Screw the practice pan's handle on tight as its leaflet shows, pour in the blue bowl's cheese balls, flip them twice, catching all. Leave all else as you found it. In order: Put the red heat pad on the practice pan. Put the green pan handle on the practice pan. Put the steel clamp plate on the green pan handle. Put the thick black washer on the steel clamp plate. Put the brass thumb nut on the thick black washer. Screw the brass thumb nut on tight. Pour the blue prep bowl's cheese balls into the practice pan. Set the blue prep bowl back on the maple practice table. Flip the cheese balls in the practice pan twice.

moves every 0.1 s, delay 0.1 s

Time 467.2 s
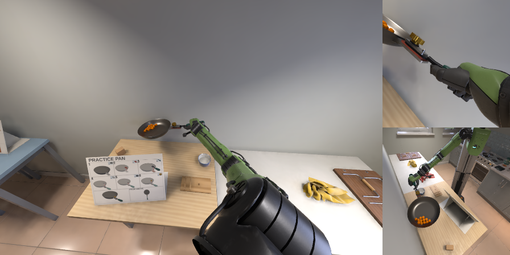C540 R503650425509591540480463591000t574568590i520542568m505540565r490538559e543614320 E454540

Rt483521487i501500491m500502498
hold
Rt506512481i500501495m500500499r499499499
R495498497t504513480i499502495
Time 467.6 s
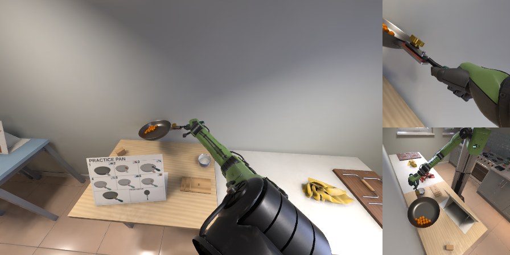C540 R503651425509591540479463590000t573572587i521541565m505540564r490538559e542614320 E454540

Rt501514480i499502494
Rt498514479i499502494
Rt496514480i500502494r500501499
Rt494515480i500502495m501501500r500502499
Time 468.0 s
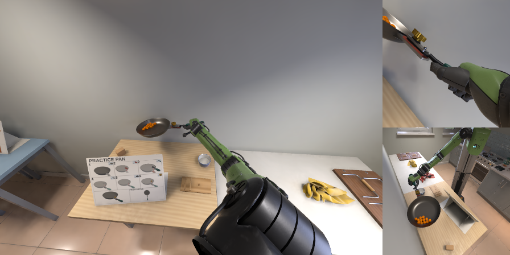C540 R503650425509591540480463591000t578575578i520542562m505540563r490537559e543614320 E454540

hold
hold
hold
Rt497505499i500500503m499499500r500500499
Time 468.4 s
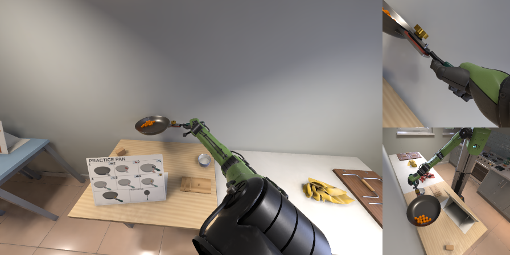C540 R504650425509591540480462591000t579576574i520542562m506541564r490538559e543613320 E454540

Rt490506502i501500505
Rt485509500i501500506r501501498
R492502495499499509500t485510499
Rt485511496i500500499m500501500
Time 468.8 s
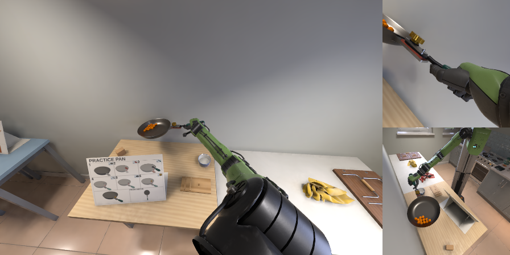C540 R504650425509591540480463591000t574571586i521542568m505540564r490537559e543613320 E454540

Rt487514493i500501494r501502497
hold
Rt506513482i499501493r499500499
Rt500515480i499501492m501501498
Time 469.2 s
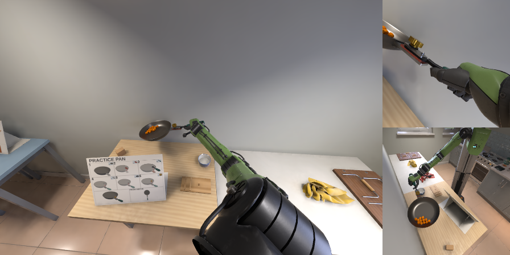C540 R503650425509591540480462590000t572570588i521541567m505540565r491538559e543614320 E454540

R494499497t499515480i499501491m501501497r498500500
Rt497516480i499501491r498501499
Rt493516481i500502493m500500498r499502499
Rt491517481i501503495m499500499r500502498
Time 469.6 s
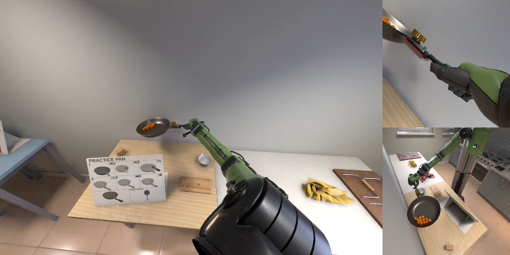C540 R503650425509591540480462590000t577574579i520541562m506540563r489537559e543614320 E454540

hold
Rt502506493i500501502m500500502r501500500
Rt495507497i500501505m500500503r502500499
Rt488507500i499502507m500500504r503500499
